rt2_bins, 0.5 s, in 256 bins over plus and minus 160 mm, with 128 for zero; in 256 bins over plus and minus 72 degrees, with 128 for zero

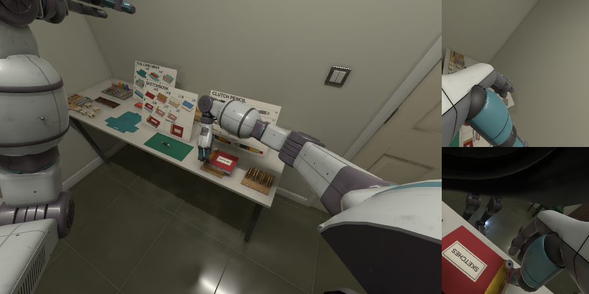R 657 -181 99, 0 0 -100, -77 64 0, 24, tips 21 37 153, 34 81 154, 9 81 154. L 717 18 691, 47 -83 -30, -86 -51 4, 119, tips 21 14 152, 30 -130 154, 6 -130 154. Base. Head -22 46. Camera 104 -30 748, 64 -26 -72, -38 -93 0

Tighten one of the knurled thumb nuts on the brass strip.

0 127 127 115 128 128 128 204 128 126 128 128 127 128 128 127 128 128 128 128 128 128 128 0 128 128 128 128 128 128 128 128 128 128 128 128 128 128
